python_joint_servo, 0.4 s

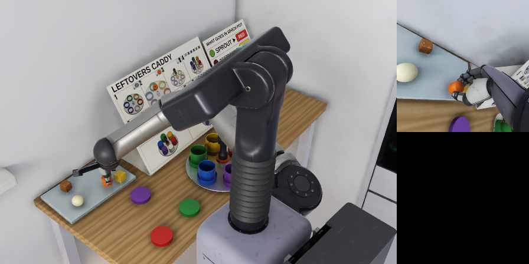R joints 114 9 40 82 -98 -55 105, 602 -47 55, -1 0 -100, 88 -47 0, 19, tips 13 25 104, 20 58 105, 6 56 105, -8 34 53. Torso joints 744. Base. Camera -259 413 950, 57 -55 -61, -69 -72 0
arm.servo_j([1.997, 0.151, 0.697, 1.433, -1.707, -0.953, 1.838])
arm.gripper.move(0.019)
arm.move_thumb(0.013, 0.025, 0.104)
arm.move_index(0.020, 0.058, 0.105)
arm.move_middle(0.006, 0.056, 0.105)
arm.move_ring(-0.008, 0.034, 0.053)
torso.move(0.744)
base.move(0.000, 0.000, 0.000)

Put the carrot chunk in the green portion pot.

arm.servo_j([2.181, 0.331, 0.669, 1.620, -1.647, -1.087, 1.921])
arm.gripper.move(0.004)
arm.move_thumb(0.015, 0.049, 0.094)
arm.move_index(0.018, 0.044, 0.100)
arm.move_middle(0.005, 0.044, 0.100)
arm.move_ring(-0.008, 0.034, 0.050)
